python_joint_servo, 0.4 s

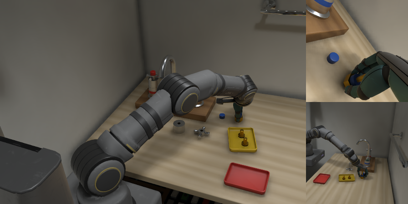R joints 31 61 10 57 25 36 -58, 643 -199 22, 0 0 -100, 98 21 0, 23, tips 12 21 105, 17 57 105, 4 57 105. Torso joints 461. Base. Camera -385 -404 763, 74 40 -54, 43 -90 -8
arm.servo_j([0.544, 1.059, 0.178, 1.000, 0.435, 0.621, -1.005])
arm.gripper.move(0.023)
arm.move_thumb(0.012, 0.021, 0.105)
arm.move_index(0.017, 0.057, 0.105)
arm.move_middle(0.004, 0.057, 0.105)
torso.move(0.461)
base.move(0.000, 0.000, 0.000)

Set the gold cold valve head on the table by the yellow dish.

arm.servo_j([0.546, 1.073, 0.181, 0.974, 0.432, 0.647, -1.014])
arm.gripper.move(0.021)
